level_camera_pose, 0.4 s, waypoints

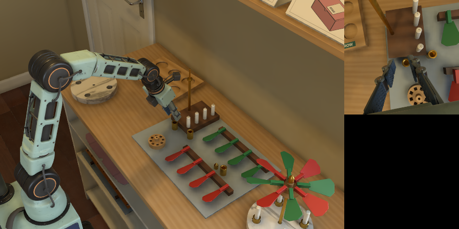R -16 1073 1211, 29 91 28, 70 0 -72, 35. Base. Camera 2019, -1 67 75, 100 2 0
R496768553529591528570500428035 B500500500

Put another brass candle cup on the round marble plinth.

R498770551529591528570499428035
